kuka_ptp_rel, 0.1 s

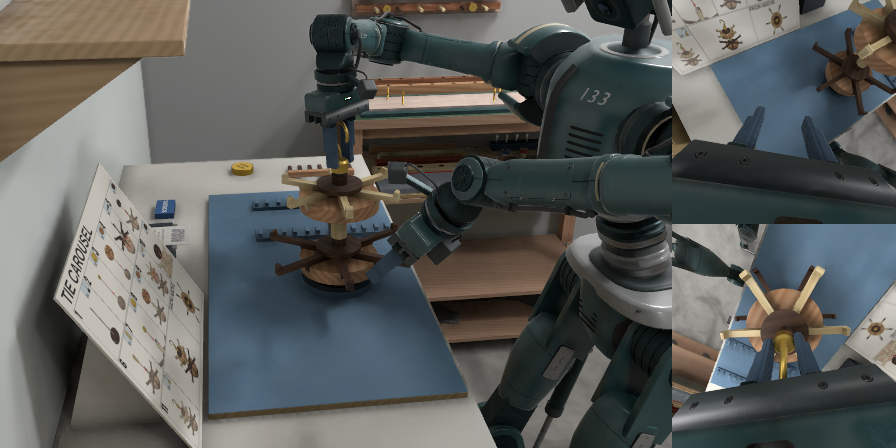R joints 95 42 -78 100 -79 102 -65, 447 -165 253, -5 7 -100, 81 58 0, 29. L joints 120 53 -125 127 -103 36 33, 446 113 195, 43 -47 -78, -74 -67 -1, 52. Torso joints 444. Base. Camera 759 1068 756, -22 -87 -44, -97 24 1

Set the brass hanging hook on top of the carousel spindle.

R: PTP_REL {A1 -0.22, A2 0.00, A3 -0.10, A4 -0.07, A5 -0.21, A6 -0.19, A7 -0.14}
R: GRIP(0.0)
L: PTP_REL {A1 -0.02, A2 -0.05, A3 0.00, A4 -0.06, A5 0.03, A6 -0.01, A7 -0.02}
